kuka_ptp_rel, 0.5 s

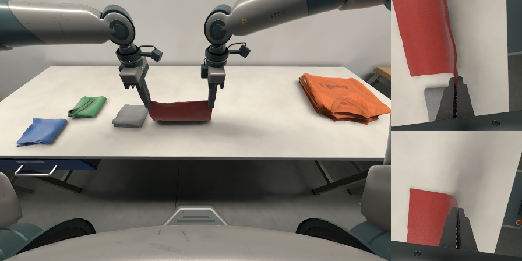R joints 123 21 -117 107 -64 69 -15, 544 -62 932, 1 0 -100, -100 0 -1, 3. L joints 113 41 -104 113 106 -84 -20, 543 194 931, 1 0 -100, -100 -1 -1, 3. Torso joints 570. Base. Head 0 52. Camera 131 1 1288, 61 0 -79, 0 -100 0

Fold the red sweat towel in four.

R: PTP_REL {A1 0.02, A2 -0.33, A3 -2.22, A4 11.86, A5 -5.77, A6 -6.52, A7 11.56}
R: GRIP(1.3)
L: PTP_REL {A1 -1.39, A2 2.45, A3 -2.17, A4 12.26, A5 -4.52, A6 4.03, A7 9.61}
L: GRIP(0.0)
